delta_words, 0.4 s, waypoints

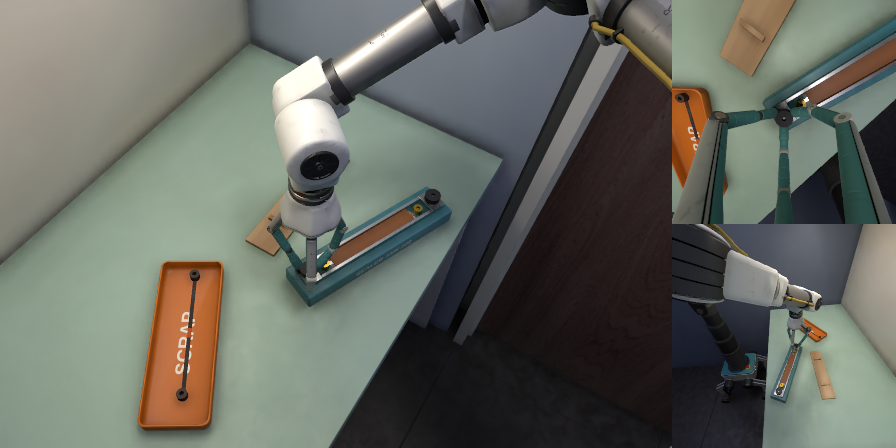R -2 827 493, 0 100 0, 90 0 -44, 21, tips 0 -17 198, 15 8 199, -14 8 199. Base. Camera 881, 4 82 58, 100 -5 0

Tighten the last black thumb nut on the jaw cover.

R right 0 cw 65 close 15t500514495i480489492m520488492 B500500500
